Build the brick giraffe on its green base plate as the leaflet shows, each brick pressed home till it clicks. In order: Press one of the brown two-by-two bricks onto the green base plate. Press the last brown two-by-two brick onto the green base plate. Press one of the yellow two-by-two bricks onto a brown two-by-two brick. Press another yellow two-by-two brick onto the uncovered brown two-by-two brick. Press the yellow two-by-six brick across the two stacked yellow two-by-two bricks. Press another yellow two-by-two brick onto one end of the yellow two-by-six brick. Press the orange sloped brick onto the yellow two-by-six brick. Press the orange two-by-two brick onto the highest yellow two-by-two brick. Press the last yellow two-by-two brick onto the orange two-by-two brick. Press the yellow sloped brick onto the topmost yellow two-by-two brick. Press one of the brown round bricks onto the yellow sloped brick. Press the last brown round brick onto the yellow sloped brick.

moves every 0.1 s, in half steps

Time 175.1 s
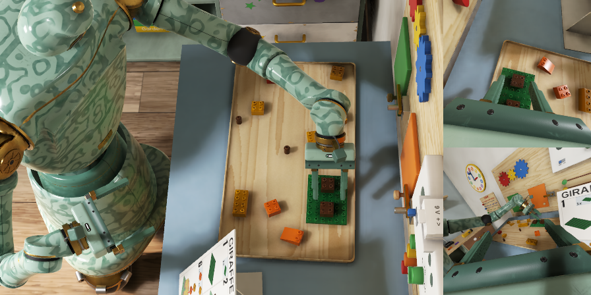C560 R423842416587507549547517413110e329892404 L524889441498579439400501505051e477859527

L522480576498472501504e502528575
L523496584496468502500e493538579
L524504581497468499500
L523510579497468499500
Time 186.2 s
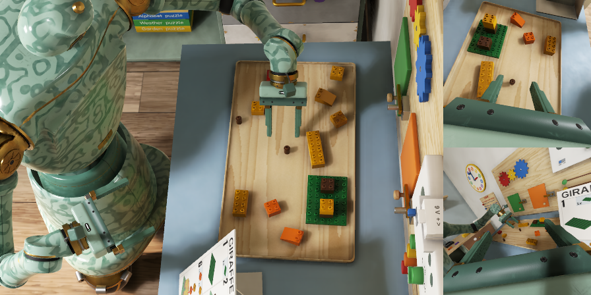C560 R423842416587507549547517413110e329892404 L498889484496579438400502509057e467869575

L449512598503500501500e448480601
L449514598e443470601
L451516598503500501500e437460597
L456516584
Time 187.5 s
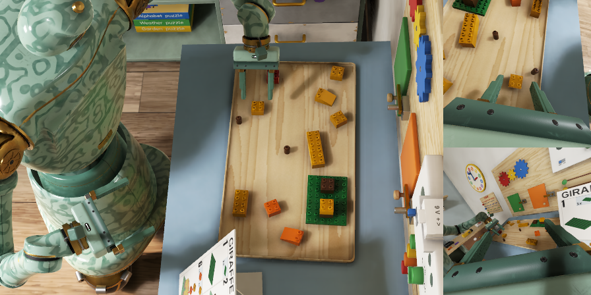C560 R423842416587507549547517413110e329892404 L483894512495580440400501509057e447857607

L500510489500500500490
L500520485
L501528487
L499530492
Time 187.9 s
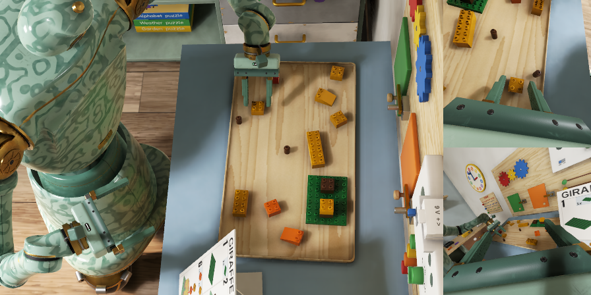C560 R423842416587507549547517413110e329892404 L483899509495580440400501509047e448860605

L498526496500498500500
L499518498
L500512500
hold
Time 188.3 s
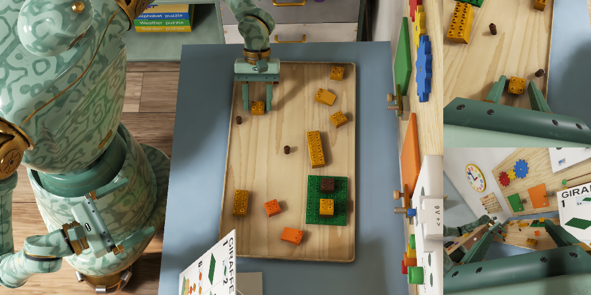C560 R423842416587507549547517413110e329892404 L483903509496580440400501508047e447862604

hold
hold
L498498501500500500460
L498498501500500500460
L500500500500500500464
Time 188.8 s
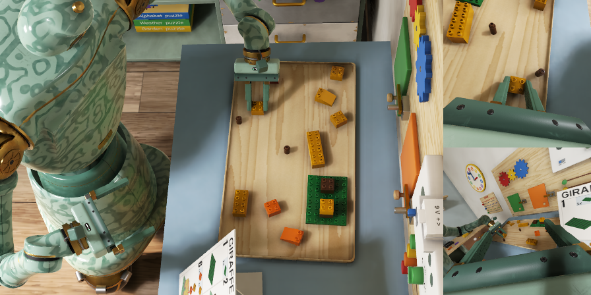C560 R423842416587507549547517413110e329892404 L483903509496580440400501508031e447862604

L500500500
hold
hold
L499480498
L503460492
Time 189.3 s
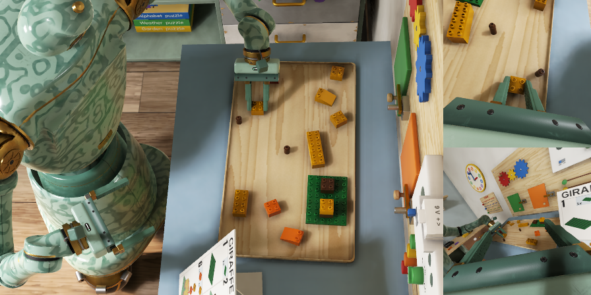C560 R423842416587507549547517413110e329892404 L483902509496580440400501508031e447861604

L519446472
L534448453
L550456433500502500500e564526427
L556468422
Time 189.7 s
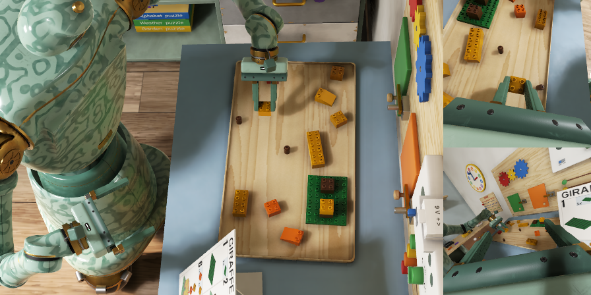C560 R423842416587507548547517413110e329892404 L490892500495580441400501509031e457862595

L559478414
L561486413499500498500
L561492413
L561496415499500498500
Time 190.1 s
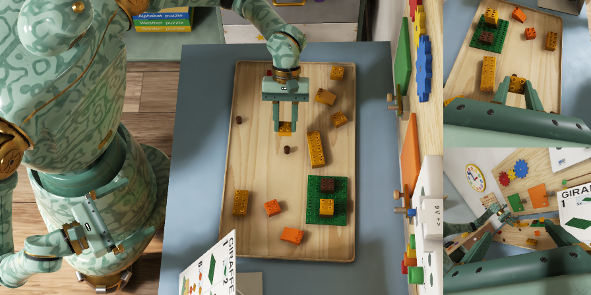C560 R423842416587508548547517413110e329892404 L502888482494580441400500510031e469866575

L561500415
L563504414499500498500e530498398
L562510412
L558514416
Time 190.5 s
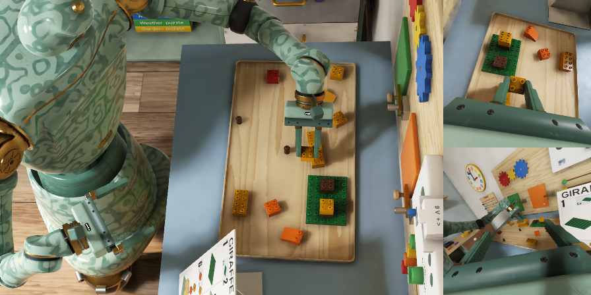C560 R423842416587508548547517413110e329892404 L514889464494580441401500510031e476865554

L551514430
L542512445
L528510464499500498500
L517506478
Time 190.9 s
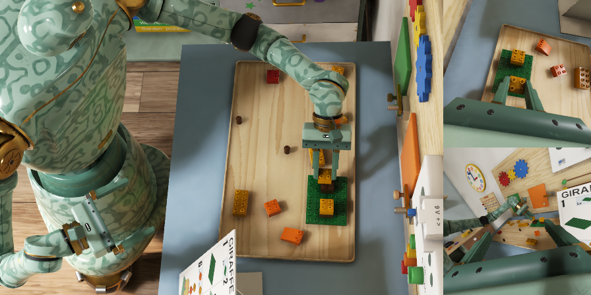C560 R423842416587507548547517413110e329892404 L523891452494580441401500511031e479861538

hold
L502502499
hold
hold
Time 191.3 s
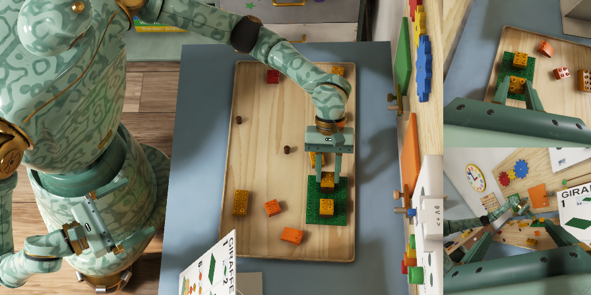C560 R423842416587507549547517413110e329892404 L524892451494580441401501510031e479860537

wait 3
L500500500
L500502500
L499504498500498500500
L497506499
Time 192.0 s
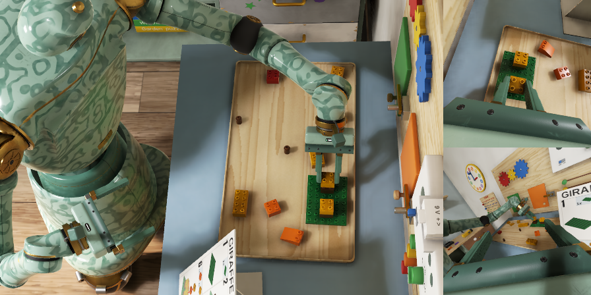C560 R423842416587507549547517413110e329892404 L524893451495580441400501510031e478861537

L497506499
L498504501
L500504500
L500504500
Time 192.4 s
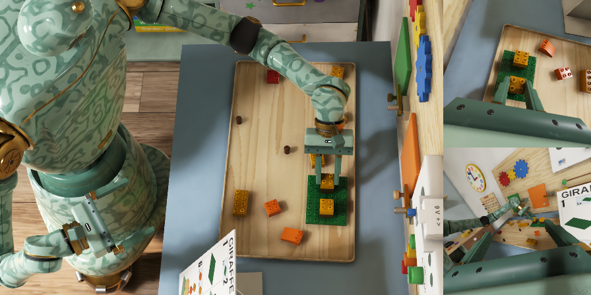C560 R423842416587507549547517413110e329892404 L524894451495580441400501509031e478861537

L498504501
L498506501
L500508500
L499510498
